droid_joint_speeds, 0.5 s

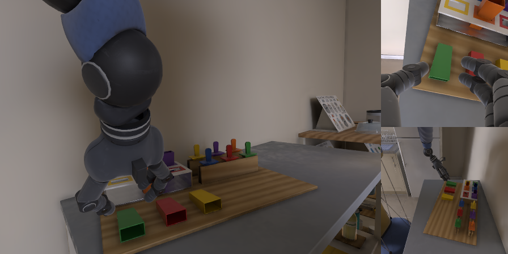R joints 94 -22 -122 97 -80 -32 -66, 631 292 91, 63 -5 -78, 13 -98 17, 52, tips 0 -38 177, 15 37 178, -15 36 178. Torso joints 851. Camera 246 342 256, 89 -43 -11, -44 -90 -5

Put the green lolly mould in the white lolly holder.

[-0.11, 0.01, 0.05, -0.03, -0.08, -0.09, -0.05, 0.66, 0.000, 0.000, 0.000, 0.000, 0.000, 0.000, 0.000, 0.000, 0.000, -0.003]
